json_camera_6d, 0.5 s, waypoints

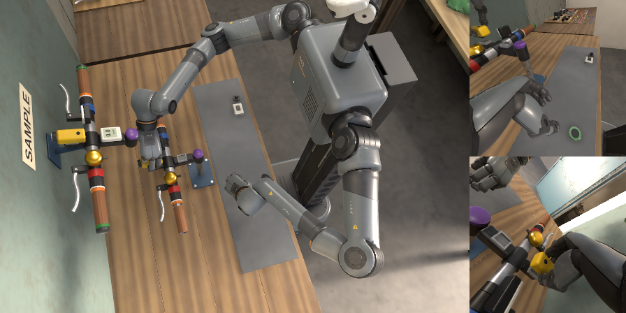R -282 11 1220, -28 46 84, 27 88 -39, 28, tips 17 25 123, 26 70 125, 6 70 125, -14 42 56. L 38 99 1307, 35 9 93, 83 43 -36, 43, tips 17 -17 124, 26 -77 125, 6 -77 124, -13 -40 67. Base. Camera 2210, 3 -41 -91
{"right": {"position": [-0.282, 0.011, 1.220], "rotation": [0.923, -0.119, 0.367, 0.269, 0.881, -0.390], "gripper": 0.028, "thumb": [0.017, 0.025, 0.123], "index": [0.026, 0.070, 0.125], "middle": [0.006, 0.070, 0.125], "ring": [-0.014, 0.042, 0.056]}, "left": {"position": [0.038, 0.099, 1.307], "rotation": [0.431, -0.899, -0.076, 0.830, 0.428, -0.357], "gripper": 0.043, "thumb": [0.017, -0.017, 0.124], "index": [0.026, -0.077, 0.125], "middle": [0.006, -0.077, 0.124], "ring": [-0.013, -0.040, 0.067]}, "base": [0.000, 0.000, 0.000]}

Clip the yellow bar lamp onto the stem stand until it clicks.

{"right": {"position": [-0.282, 0.011, 1.220], "rotation": [0.921, -0.117, 0.372, 0.270, 0.880, -0.390], "gripper": 0.014, "thumb": [0.020, 0.050, 0.116], "index": [0.025, 0.057, 0.121], "middle": [0.006, 0.056, 0.120], "ring": [-0.013, 0.042, 0.056]}, "left": {"position": [0.109, 0.108, 1.383], "rotation": [0.782, -0.558, 0.277, 0.622, 0.723, -0.302], "gripper": 0.043, "thumb": [0.017, -0.017, 0.124], "index": [0.026, -0.077, 0.124], "middle": [0.006, -0.076, 0.125], "ring": [-0.013, -0.041, 0.067]}, "base": [0.000, 0.000, 0.000]}
